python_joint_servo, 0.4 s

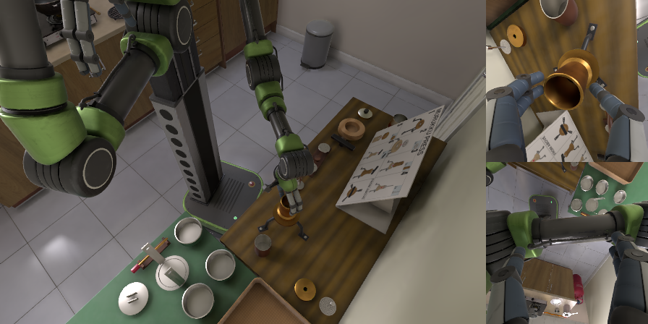R joints 80 80 130 0 111 0, 111 -395 1627, 0 0 -100, 18 -98 0, 126, tips 0 -75 146, 12 74 147, -12 74 147. L joints -53 44 45 4 -110 12, 468 -284 1044, 24 -20 -95, -71 63 -31, 69, tips 0 44 146, 12 -43 147, -12 -42 147. Torso joints 823. Base. Camera 516 -705 1901, -25 50 -83, 91 41 -3
right.servo_j([1.404, 1.389, 2.260, 0.007, 1.937, -0.006])
right.gripper.move(0.126)
right.move_thumb(0.000, -0.075, 0.146)
right.move_index(0.012, 0.074, 0.147)
right.move_middle(-0.012, 0.074, 0.147)
left.servo_j([-0.917, 0.769, 0.790, 0.071, -1.928, 0.204])
left.gripper.move(0.069)
left.move_thumb(0.000, 0.044, 0.146)
left.move_index(0.012, -0.043, 0.147)
left.move_middle(-0.012, -0.042, 0.147)
torso.move(0.823)
base.move(0.000, 0.000, 0.000)

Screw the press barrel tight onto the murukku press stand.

left.servo_j([-0.918, 0.792, 0.749, 0.366, -1.664, 1.257])
